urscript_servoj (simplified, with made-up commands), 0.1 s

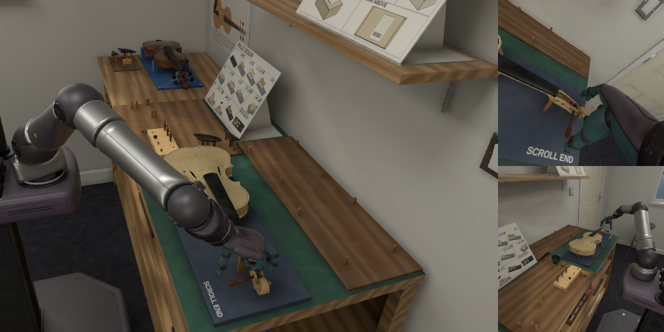R joints 65 54 3 50 -142 -59 111, 469 -549 100, 8 5 -100, 99 -14 7, 96, tips 15 -9 124, 24 103 125, 6 103 125, -10 40 66, -22 39 59. Torso joints 576. Base. Camera 169 -1175 775, 36 78 -52, 92 -37 8
servoj([1.1306, 0.9360, 0.0521, 0.8674, -2.4762, -1.0367, 1.9363])
rq_move(0)
set_thumb([0.015, -0.009, 0.124])
set_index([0.024, 0.103, 0.125])
set_middle([0.006, 0.103, 0.125])
set_ring([-0.010, 0.040, 0.066])
set_little([-0.022, 0.039, 0.059])
set_torso([0.576])
set_base([0.000, 0.000, 0.0000])

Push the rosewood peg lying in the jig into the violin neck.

servoj([1.0772, 0.9915, -0.0191, 0.7414, -2.4921, -1.1632, 1.8514])
rq_move(1)
set_middle([0.006, 0.104, 0.125])
set_little([-0.021, 0.039, 0.059])
